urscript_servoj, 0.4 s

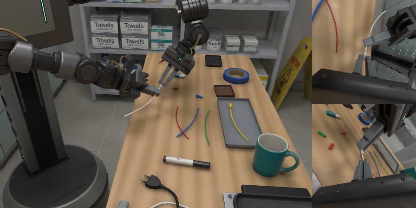R joints 86 -8 -115 78 -7 -14 -133, 542 269 85, 28 82 -50, 71 18 68, 3. L joints 102 44 -116 80 -68 44 -104, 525 317 103, -26 -48 -84, -72 -48 50, 10. Torso joints 698. Camera 1194 -294 587, -64 55 -54, 65 76 0
servoj([1.5020, -0.1457, -1.9999, 1.3654, -0.1216, -0.2389, -2.3198]) # right
rq_move(248) # right
servoj([1.7835, 0.7695, -2.0307, 1.4003, -1.1908, 0.7721, -1.8147]) # left
rq_move(231) # left
set_torso([0.698])

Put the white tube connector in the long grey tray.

servoj([1.4989, -0.1501, -1.9979, 1.3606, -0.1148, -0.2337, -2.3220]) # right
rq_move(255) # right
servoj([1.7871, 0.7867, -2.0307, 1.4085, -1.1897, 0.7716, -1.8232]) # left
rq_move(255) # left
